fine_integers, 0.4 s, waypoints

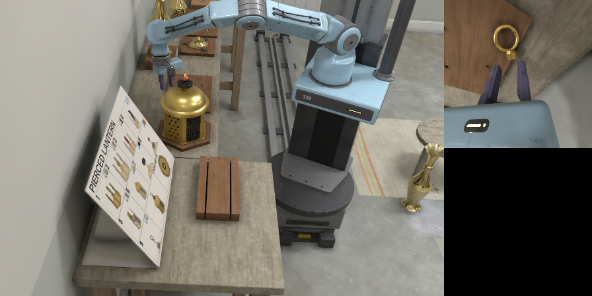R 437 -520 69, 9 13 -99, 90 -43 3, 29. Base. Camera 1686 245 986, -71 -30 -63, -43 90 6
43698,-51998,6925,-25946,-16490,-2249,2862,0,0,0

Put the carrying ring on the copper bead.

43601,-51659,2796,-25963,-16489,-2222,2862,-3,-6,-2
